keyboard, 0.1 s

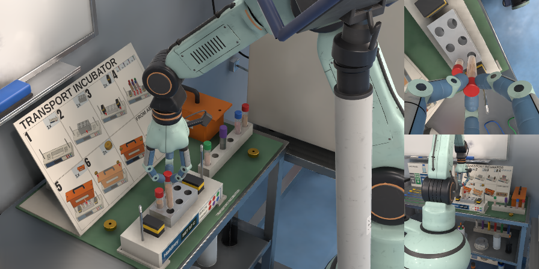R -71 912 1071, -1 100 0, -3 0 -100, 12, tips 0 -13 145, 11 7 146, -14 8 146. Base. Camera 1884, 0 60 80, 100 0 0

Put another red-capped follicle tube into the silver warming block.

> f3 z13
